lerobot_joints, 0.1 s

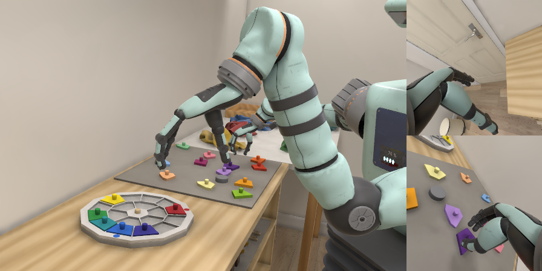R joints -49 50 57 81 116 -68 -23, 102 -733 85, 1 -1 -100, 94 -33 2, 25, tips 13 20 105, 20 59 106, 5 58 106. L joints 77 -9 10 88 53 -160 80, 574 52 327, 0 0 -100, -100 0 0, 81, tips 13 10 103, 18 -89 104, 3 -89 105. Torso joints 239. Base. Camera 773 586 504, -36 -90 -24, -93 35 8
{"right_j1.pos": -48.8, "right_j2.pos": 50.3, "right_j3.pos": 57.2, "right_j4.pos": 81.4, "right_j5.pos": 116.0, "right_j6.pos": -67.8, "right_j7.pos": -22.7, "right_grip.pos": 32, "right_thumb_x.pos": 12.7, "right_thumb_y.pos": 20.4, "right_thumb_z.pos": 104.5, "right_index_x.pos": 20.0, "right_index_y.pos": 58.7, "right_index_z.pos": 105.7, "right_middle_x.pos": 5.2, "right_middle_y.pos": 58.2, "right_middle_z.pos": 105.5, "left_j1.pos": 77.4, "left_j2.pos": -9.4, "left_j3.pos": 9.6, "left_j4.pos": 88.4, "left_j5.pos": 52.8, "left_j6.pos": -159.7, "left_j7.pos": 79.8, "left_grip.pos": 100, "left_thumb_x.pos": 12.7, "left_thumb_y.pos": 10.3, "left_thumb_z.pos": 103.3, "left_index_x.pos": 17.8, "left_index_y.pos": -89.0, "left_index_z.pos": 104.3, "left_middle_x.pos": 3.4, "left_middle_y.pos": -89.5, "left_middle_z.pos": 105.3, "t1.pos": 239.1, "forward.pos": 0.0, "left.pos": 0.0, "turn_left.pos": 0.0}

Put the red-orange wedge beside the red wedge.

{"right_j1.pos": -48.7, "right_j2.pos": 48.2, "right_j3.pos": 60.6, "right_j4.pos": 72.0, "right_j5.pos": 123.7, "right_j6.pos": -76.3, "right_j7.pos": -34.8, "right_grip.pos": 32, "right_thumb_x.pos": 12.8, "right_thumb_y.pos": 20.2, "right_thumb_z.pos": 104.6, "right_index_x.pos": 20.5, "right_index_y.pos": 58.4, "right_index_z.pos": 105.7, "right_middle_x.pos": 5.2, "right_middle_y.pos": 58.9, "right_middle_z.pos": 105.5, "left_j1.pos": 77.5, "left_j2.pos": -9.4, "left_j3.pos": 9.6, "left_j4.pos": 88.3, "left_j5.pos": 52.8, "left_j6.pos": -159.6, "left_j7.pos": 79.8, "left_grip.pos": 100, "left_thumb_x.pos": 12.7, "left_thumb_y.pos": 10.3, "left_thumb_z.pos": 103.3, "left_index_x.pos": 17.8, "left_index_y.pos": -89.0, "left_index_z.pos": 104.3, "left_middle_x.pos": 3.4, "left_middle_y.pos": -89.5, "left_middle_z.pos": 105.3, "t1.pos": 239.1, "forward.pos": 0.1, "left.pos": 0.0, "turn_left.pos": 0.0}
